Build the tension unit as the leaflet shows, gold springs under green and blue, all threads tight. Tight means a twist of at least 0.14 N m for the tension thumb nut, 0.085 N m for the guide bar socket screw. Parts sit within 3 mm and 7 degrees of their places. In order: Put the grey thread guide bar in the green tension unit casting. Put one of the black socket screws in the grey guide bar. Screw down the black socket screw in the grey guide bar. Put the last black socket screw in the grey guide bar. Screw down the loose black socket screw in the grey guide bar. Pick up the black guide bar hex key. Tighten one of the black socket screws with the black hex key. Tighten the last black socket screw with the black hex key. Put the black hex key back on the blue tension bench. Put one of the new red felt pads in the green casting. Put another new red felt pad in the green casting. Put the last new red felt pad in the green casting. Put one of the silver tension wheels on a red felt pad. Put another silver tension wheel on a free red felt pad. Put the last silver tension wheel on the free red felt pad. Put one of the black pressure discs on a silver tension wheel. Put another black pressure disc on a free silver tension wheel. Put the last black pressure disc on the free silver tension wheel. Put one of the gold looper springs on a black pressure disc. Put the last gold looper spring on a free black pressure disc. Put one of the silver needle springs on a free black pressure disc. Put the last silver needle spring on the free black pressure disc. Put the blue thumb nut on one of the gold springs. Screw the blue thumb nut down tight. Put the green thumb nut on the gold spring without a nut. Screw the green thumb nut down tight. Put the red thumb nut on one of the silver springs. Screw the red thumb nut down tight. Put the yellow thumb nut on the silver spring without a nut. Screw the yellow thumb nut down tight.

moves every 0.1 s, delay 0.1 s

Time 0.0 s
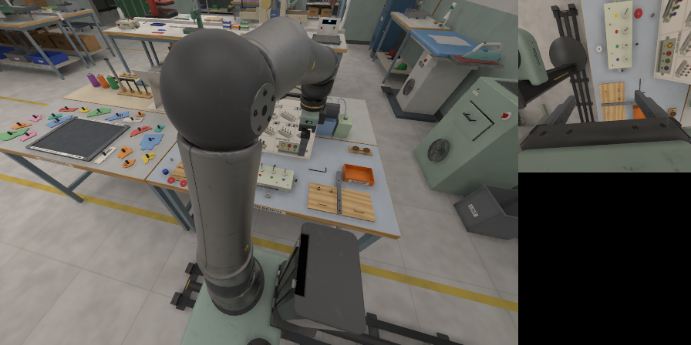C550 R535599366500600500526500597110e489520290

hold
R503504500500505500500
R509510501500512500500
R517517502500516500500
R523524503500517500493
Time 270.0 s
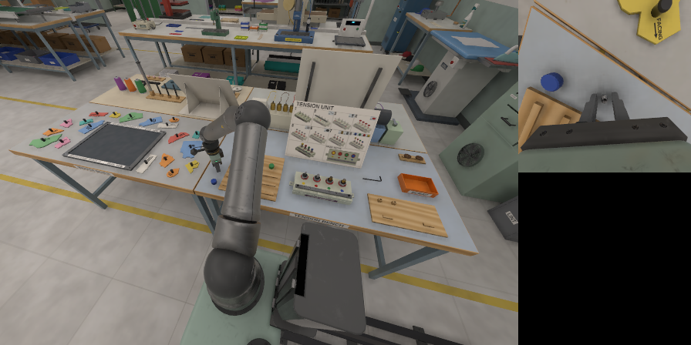C550 R442683410500600500460500592019e494571358

hold
R500500500500500500495
hold
hold
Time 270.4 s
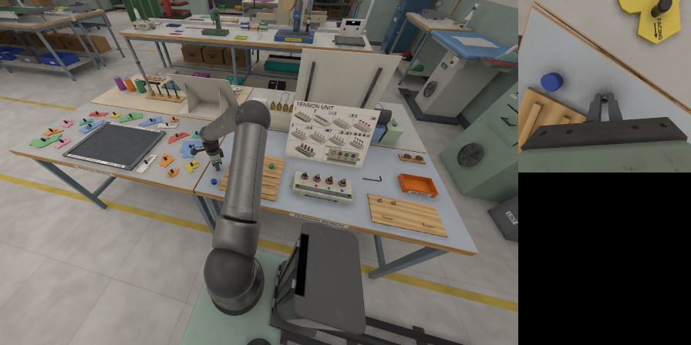C550 R442683410500600500460500592011e494571358

hold
R501489500500502500496
R504478499500505500500
R516473497500509500500
R530475495499514500500
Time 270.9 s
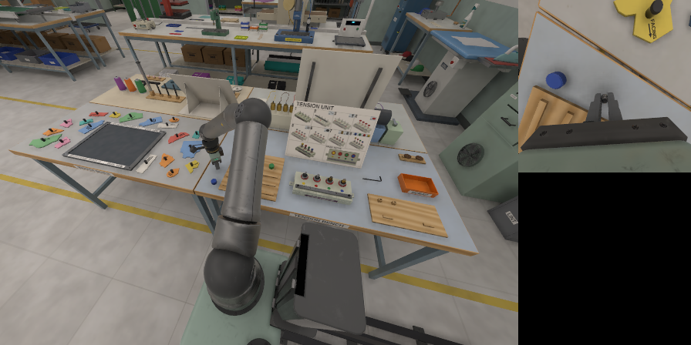C550 R443679410500600500464499593011e494568356

R543480492499516500500e525479480
R549484490500517500500e528480478
R552488490500517500500
R553490490500517500500
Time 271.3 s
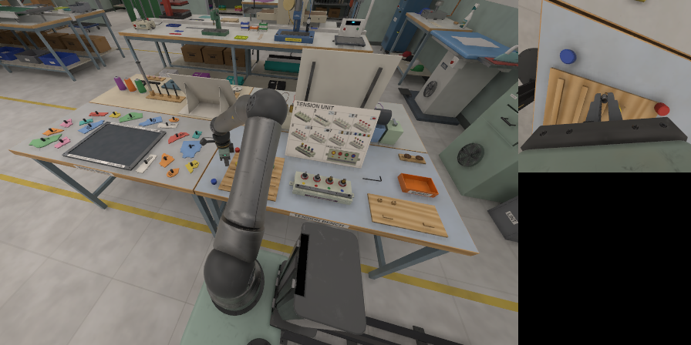C550 R457670407500600500483500599011e504558347

R553492490499518500500
R553492490499518499500
R553492490500518499500e520489479
R552492490500518500500
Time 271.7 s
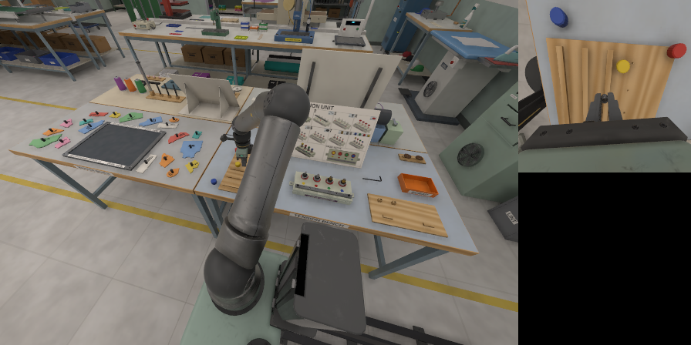C550 R483665402500600500513500599011e513551337

R553492490500518500500
R552493490500518500500
R553493490500518500500
R553492490500518500500
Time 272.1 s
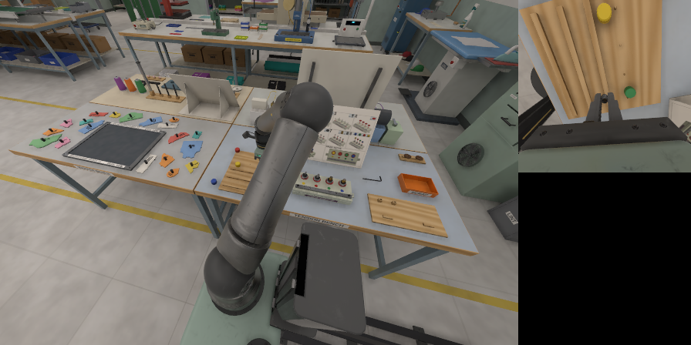C550 R506662397500600500540500592011e521547328

R553492490499518500500e516498483
R553493490499517500500e517500484
R553494490500517500500e516501486
R552495490500517499500e514502487
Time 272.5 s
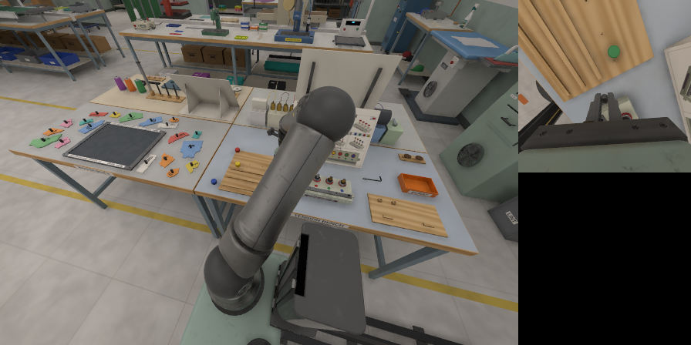C550 R527659393500600500561500579011e528546320

R549499491500517499500
R543502493500516500500
R529507495500513500500
R515511497500510500500
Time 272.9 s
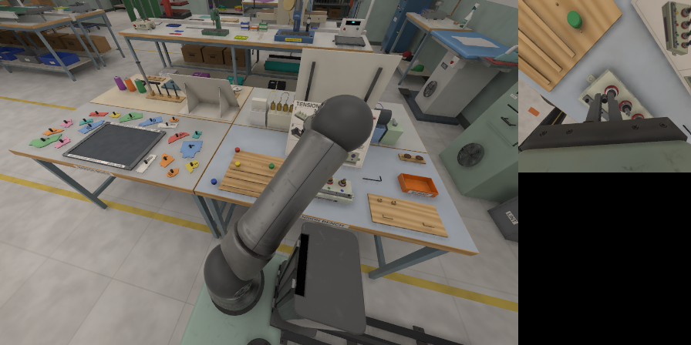C550 R551657389500600500581500559011e534547316

R505508499500505499500
hold
R500500500500500500500
hold
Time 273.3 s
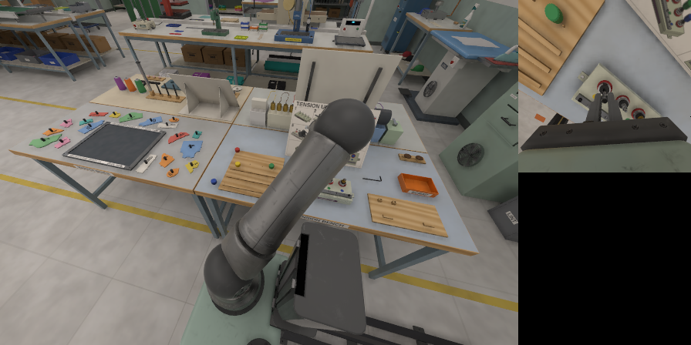C550 R555661388500600500586500551011e535549317

hold
R500501499
R500503499
R500504500
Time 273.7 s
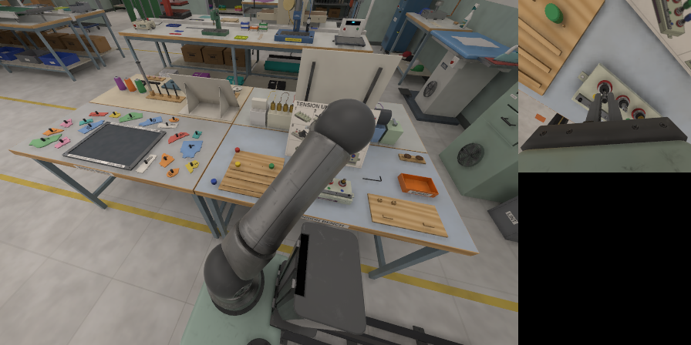C550 R555661388500600500586500551011e536549317

R500505500
R500506500
R500506500
R500505500
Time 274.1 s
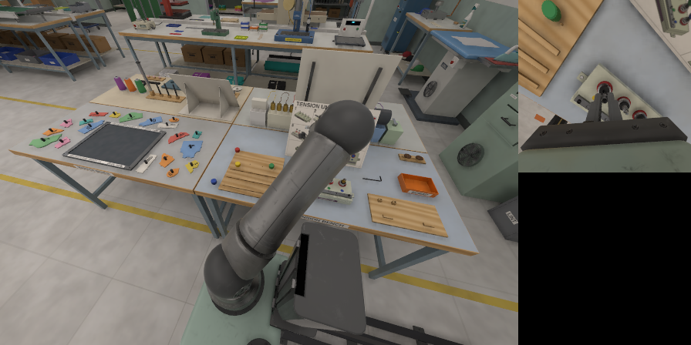C550 R555663388500600500586500551011e536550318

R500505500
R499506500
R500506500
R500505500
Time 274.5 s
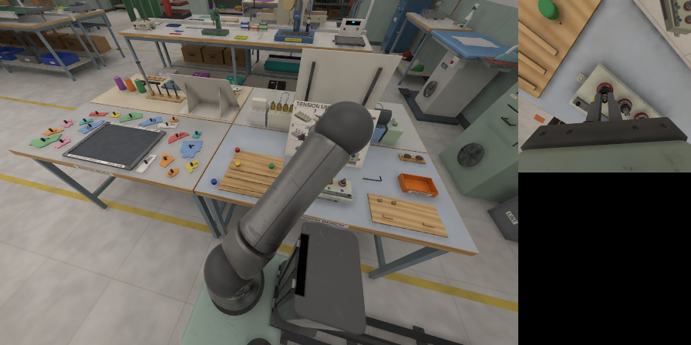C550 R555666388500600500586500551011e537551319

R500505500
R500506500500500500514
R500504500500500500508
hold
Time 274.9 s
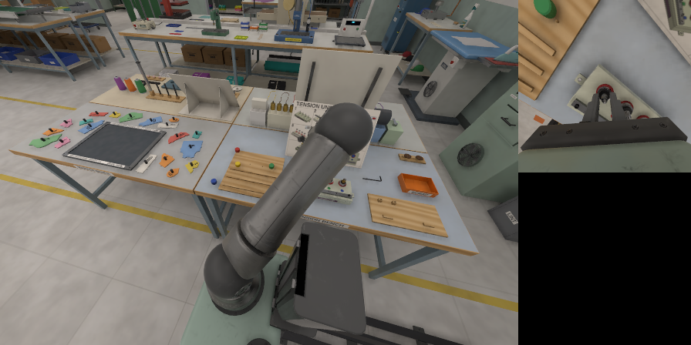C550 R555668388500600500586500551021e537552320

hold
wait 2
R500492500
R500482500500500500523
R500475500
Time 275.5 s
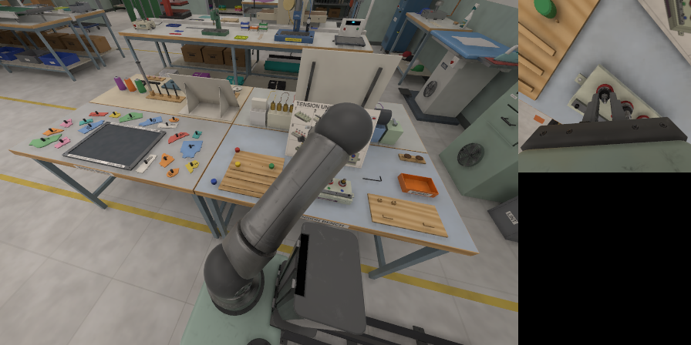C550 R555667388500600500586500551019e537552319

R500474500
R500478500
R500485500
R500493500
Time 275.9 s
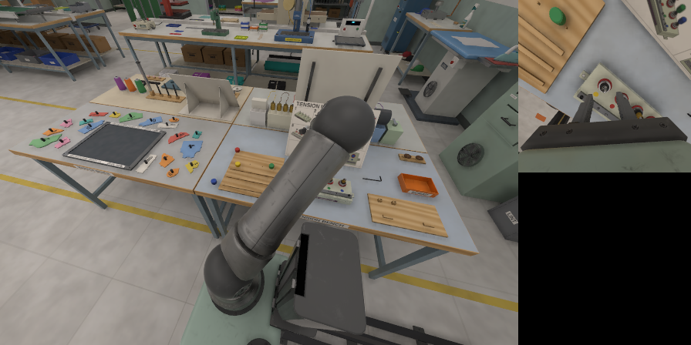C550 R555656388500600500586500551042e534547316

hold
hold
hold
hold
R501500501501497499500
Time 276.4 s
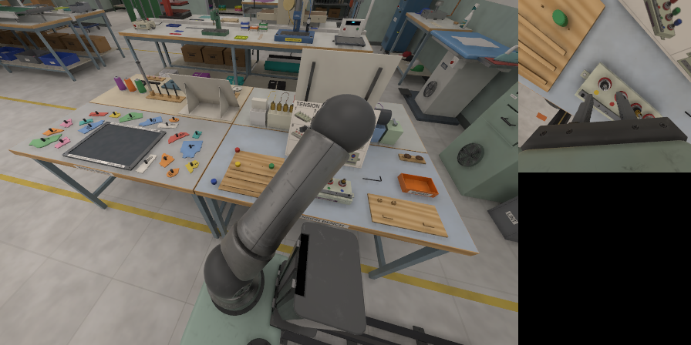C550 R555654388500600500586500551042e533546315

R502500502501492496500
R503500504501487493500
R503500507502482491500
R503499509502476489500
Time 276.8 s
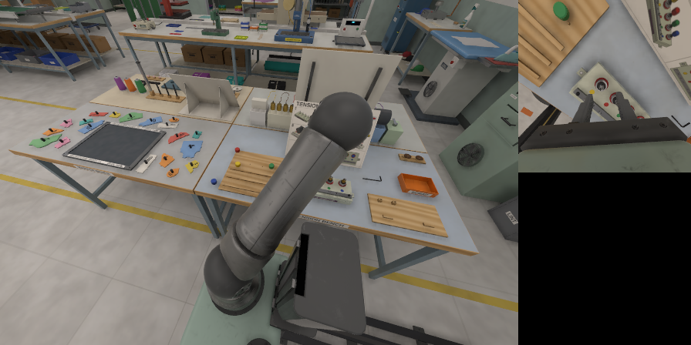C550 R556654389507600502577493563042e532545315

R502497512502469486500e485492505
R500495516501464484500e481490506
R497492519501459482500e479490505
R492490522500453480500e477489503
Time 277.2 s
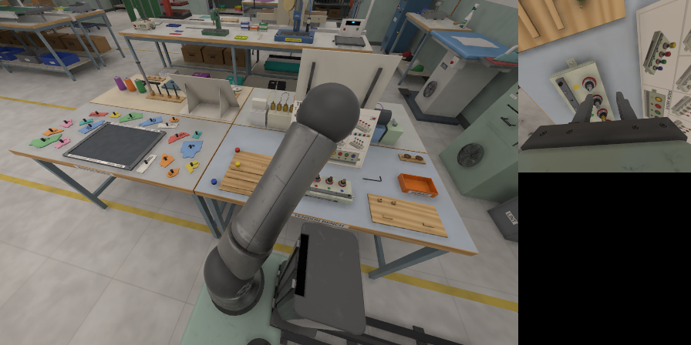C550 R557653395525596512535479591042e526542317

R484487525499448479500e475488503
R474486528497444477500e473488502
R464487529496441476500e472489502
R453488528496439476500e472490501
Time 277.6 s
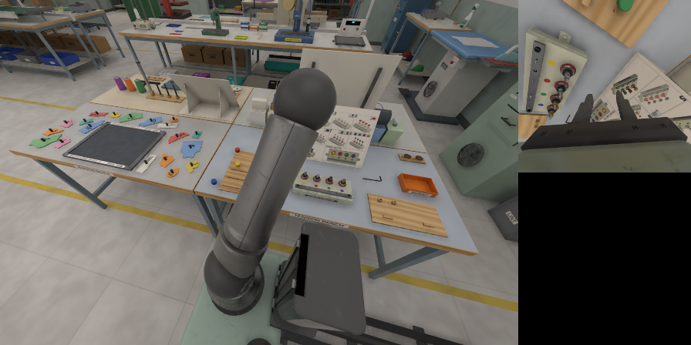C550 R548648407536586536450485585042e516537319

R443491525496438477500e473491502
R433496522496440479500e474493504
R426501518497442481500e475496506
R421506513497445484500e475500509
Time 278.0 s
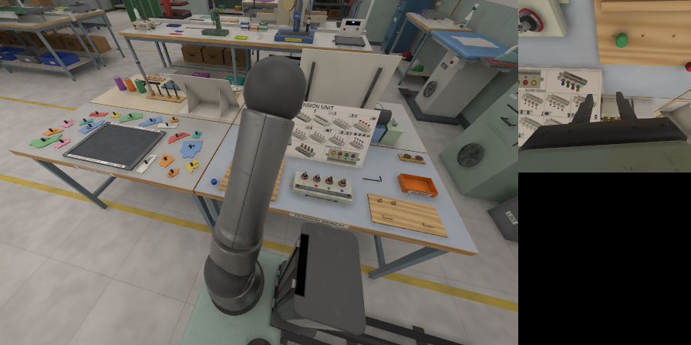C550 R521645418519579558402516510042e504534320

R418511506496448486500
R418515500496451487500
R420518493495454489500e475506515
R425521486493456490500e473507515
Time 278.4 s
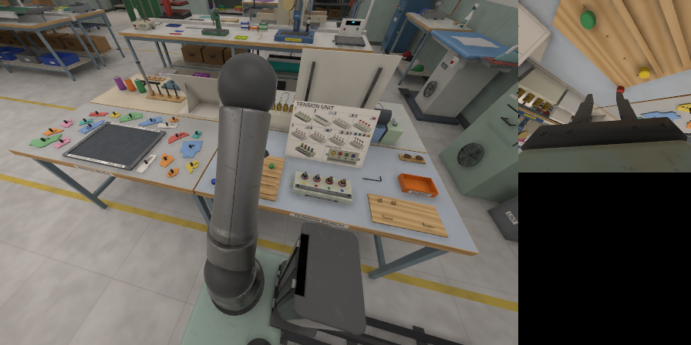C550 R485650419489582556429533438042e493534325

R433523479492458489500e473507514
R442523473492460488500e473507511
R451522469492462488500
R461521468492464488500
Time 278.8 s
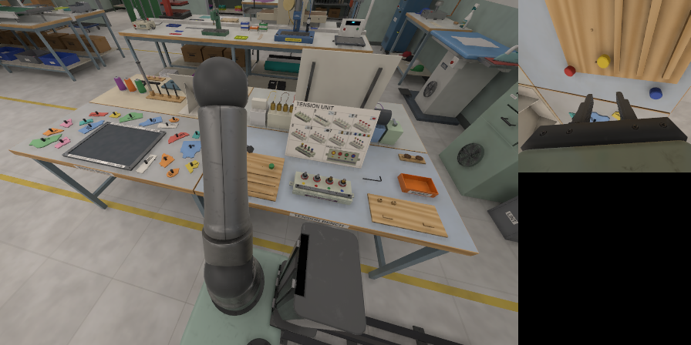C550 R457660409475591534486531406042e481537331

R469519469493467488500e475506506
R477516471493470488500e477506504
R484514474493473488500e478506502
R489512478494476488500e479505501
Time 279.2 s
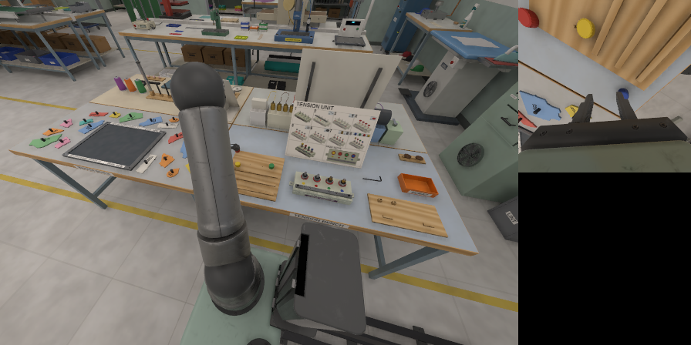C550 R444668396482598512538518409042e470540333

R492509483496480489500e481504501
R495507486497483491500
R498505489497486492500
R499503492497490494500
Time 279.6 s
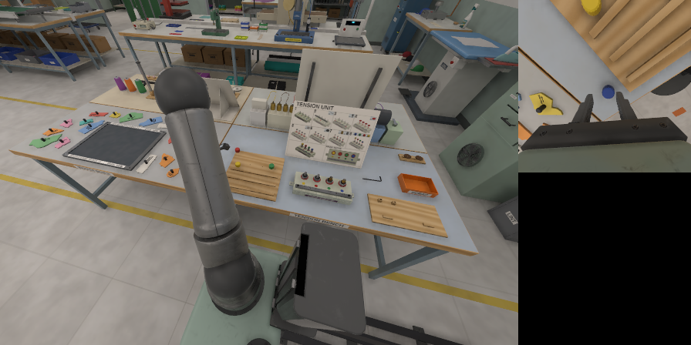C550 R442672389495600502565505424042e462542334

R498502495498494496500
R500501498499497498500
R500500499
hold
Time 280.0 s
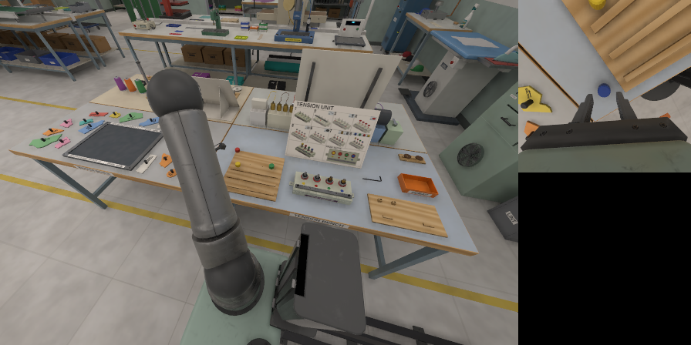C550 R441673387500600500571500429042e458543334

hold
R499512501501500500495
R499523501
R499526500
R499520500
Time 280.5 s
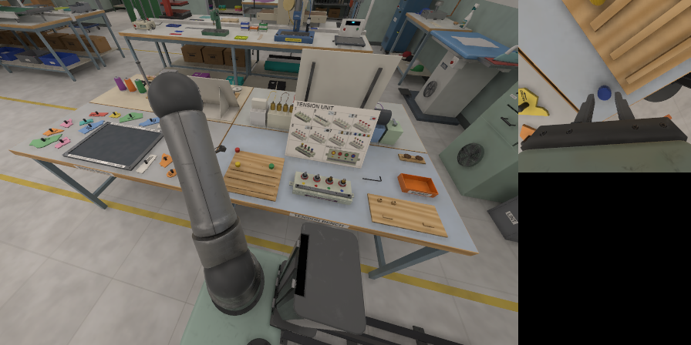C550 R441678387500600500571500429037e457546336

R500511500
hold
hold
R500500501500500501493
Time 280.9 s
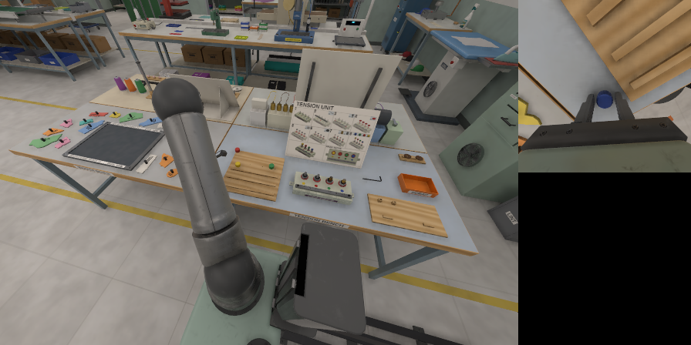C550 R441683387500600500571500429037e456549339

hold
R500500500500500500500
hold
hold
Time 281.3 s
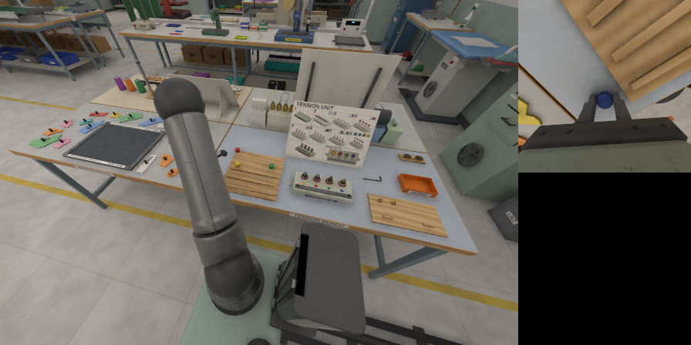C550 R441683387499600500571501429030e456549339

R500500500500500500493
hold
hold
hold
R503490500500500500493
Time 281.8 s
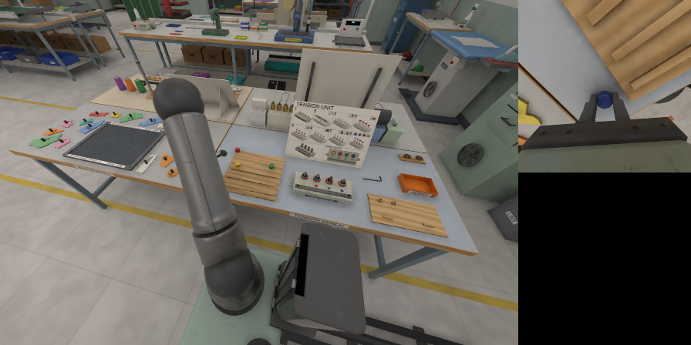C550 R441683387500600500571500430027e456549339

R508480500
R523477499
R537480497e527484490
R546484497
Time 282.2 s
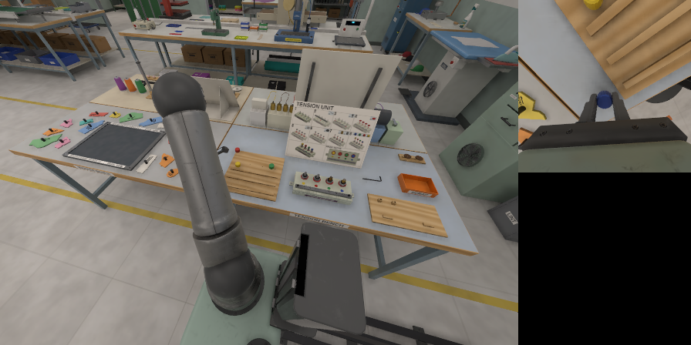C550 R446677387500600501571501430027e460544336

R550488497
R551491497
R551493497
R551494497
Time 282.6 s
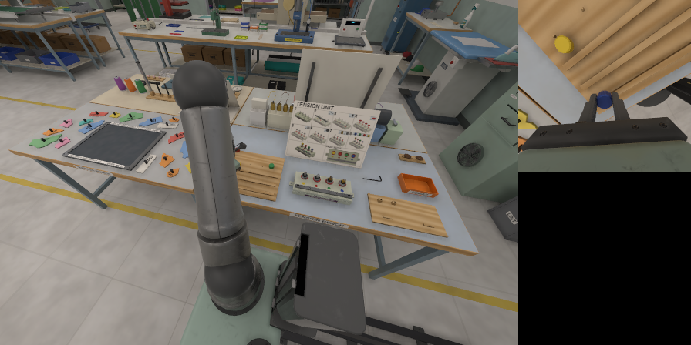C550 R464671386499600501571501430027e473539332

R551494497
R551494497
R551494497
R552494497e527498494
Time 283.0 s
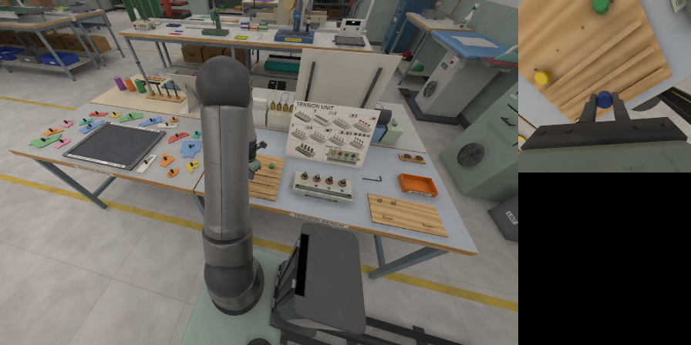C550 R489668384499600500571501430027e484537330

R552494497e527499494
R551494497e525500495
R551494497e524501496
R552494497e523502496
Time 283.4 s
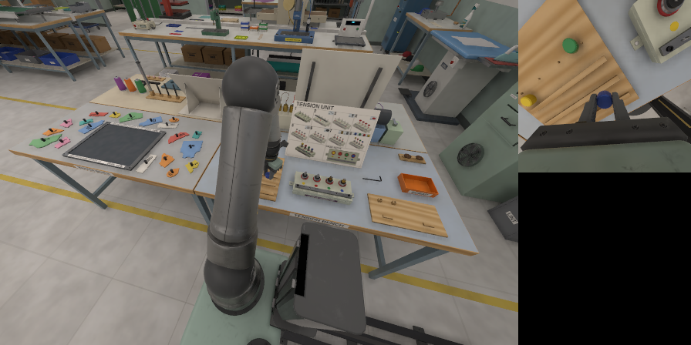C550 R512665383499600500571501430027e496536327

R552494497500500499500e523504496
R551494497
R551494497
R551494497
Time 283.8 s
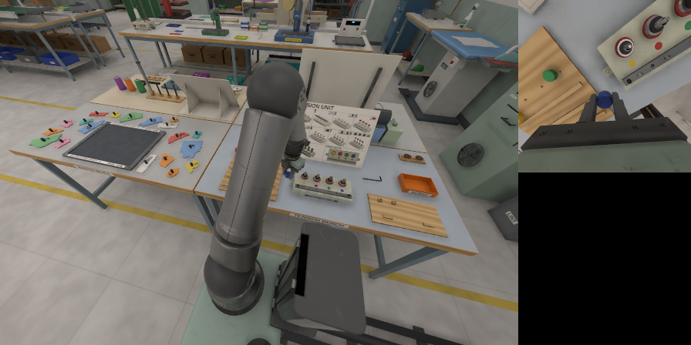C550 R535662381500600500571500430027e506538326

R551494497
R551494497
R551494497
R551494497
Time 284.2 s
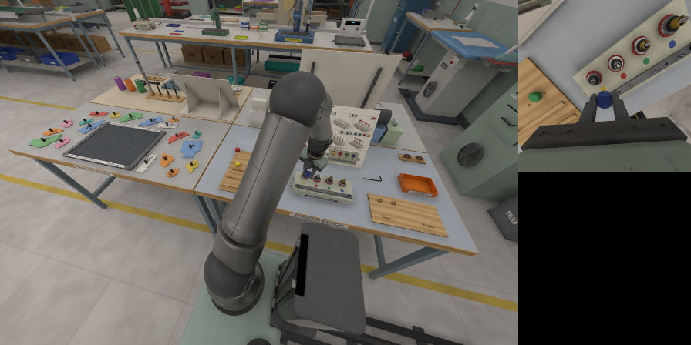C550 R557660379500600500571500430027e516541325

R551495497
R552496497e528517498
R551498497
R547501497
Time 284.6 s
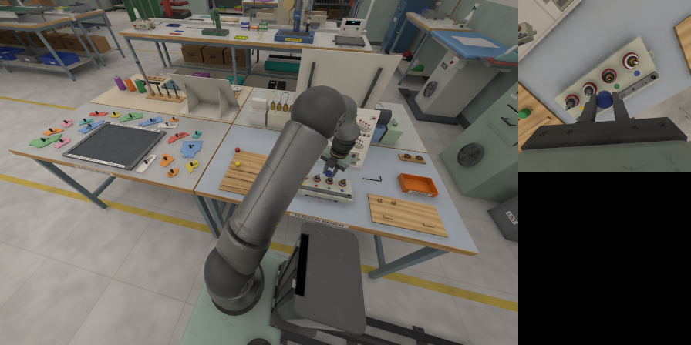C550 R580657378500600500571500430027e527548325

R540504498
R527508498
R514510499
R505507500
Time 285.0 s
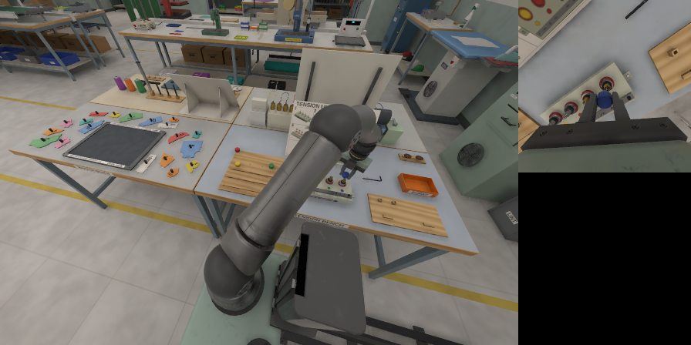C550 R597659377500600500571500430027e537556325

hold
hold
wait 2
R499500501
R499501501
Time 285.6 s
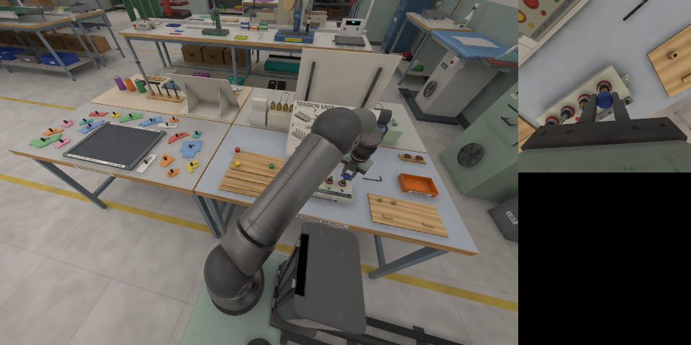C550 R598661376500600500571500430027e538558326

R499503501
R500505500
R500506500
R500504500
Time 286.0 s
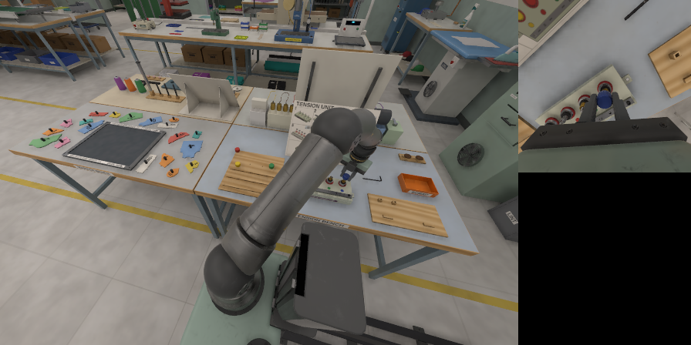C550 R598662377500600500571500430027e538558326

R500503500
R500500501500499500500
hold
hold
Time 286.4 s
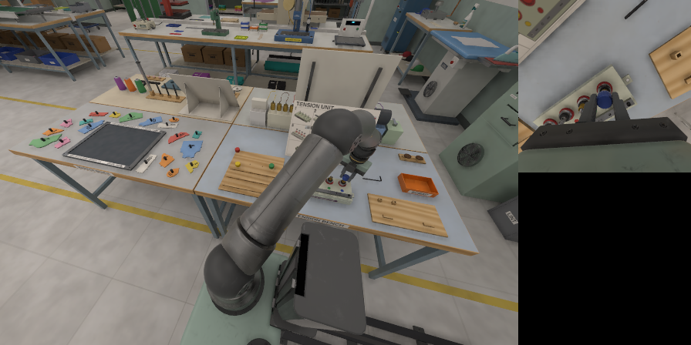C550 R598663377500600500571500430027e538559326

R500500501500521500500
R500501501500542500500
R500501501500549500500
R500501501500550500500
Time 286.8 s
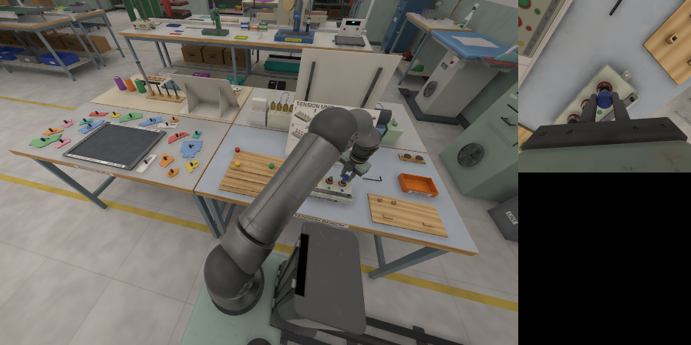C550 R598663377500600500547500412027e537559329

R500501500500550500500e492502510
R500501500500549500500
R500501500500550501500
R500501500500550501500
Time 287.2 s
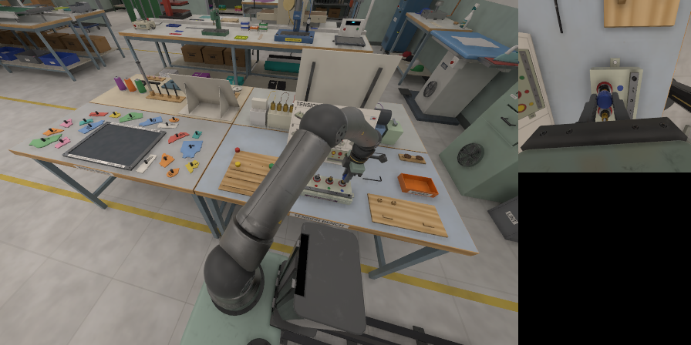C550 R598663377500600500474500404027e532560333

R500501500500549500500
R499501500500549500500
R499501500500550500500
R499501500500550500500e493505509
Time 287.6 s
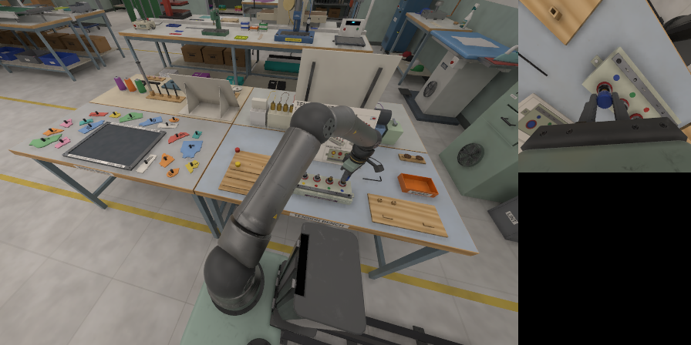C550 R598663377500600500415500448027e528562338

R499501500500549501500
R499501500500549501500
R499501500500549500500
R499501500500546500500
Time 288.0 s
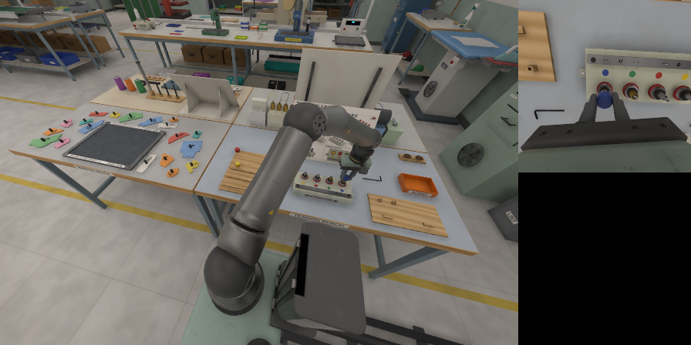C550 R598663377500600500402500521027e524564343

R499501500500529501500
hold
hold
hold
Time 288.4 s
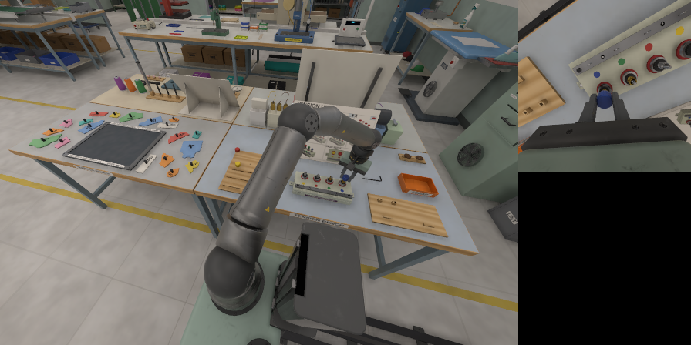C550 R598663377500600500421500561027e522566346

R500500500500500500500
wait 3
R500500500500500500515
R500500500500500500506
R500500500500500500493
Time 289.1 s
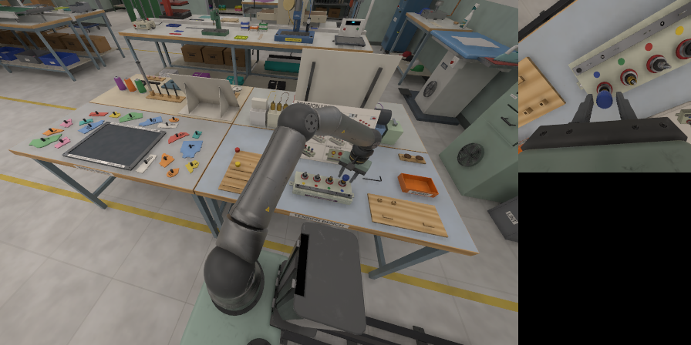C550 R598663377500600500421500561042e522566346

hold
hold
R500501500
R500501500500491500500
R500501500500470500500
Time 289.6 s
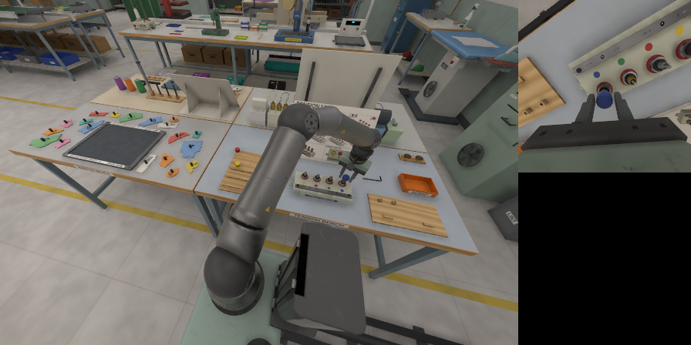C550 R598663377500600500421500561035e522567346

R500500500500452500503
R500500500500446500500
R500499500500446500495
R500499500500446500500
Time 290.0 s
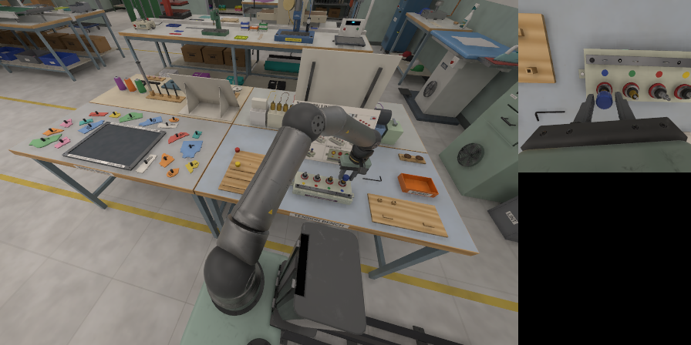C550 R598664377500600500400500504038e525564342

R500500500500445500500
R500500500500445500505
R500500500500446500500
R500500500499446500500e513496486
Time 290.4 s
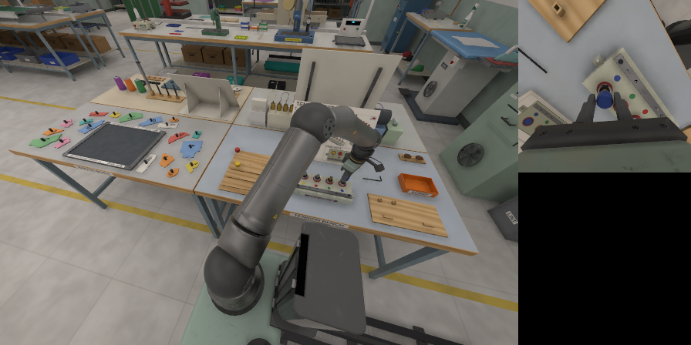C550 R598663377500600500430500428033e529561337

R500500500500445500500
R500499500500446500500
R500500500500446500500
R500500500500445500500
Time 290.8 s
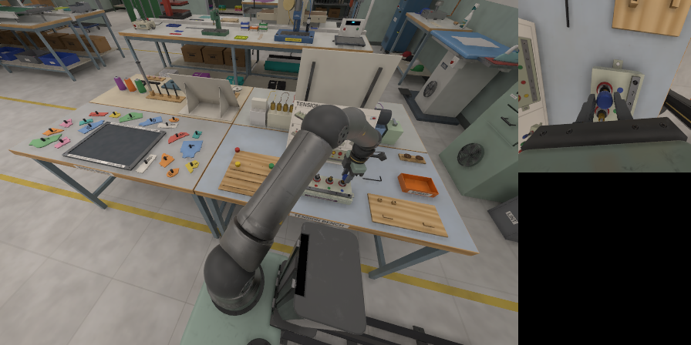C550 R598663377500600500506500400033e534560331

R500500499500445500500
R500500500500446500500
R500500500500446500500
R500500500500446500500
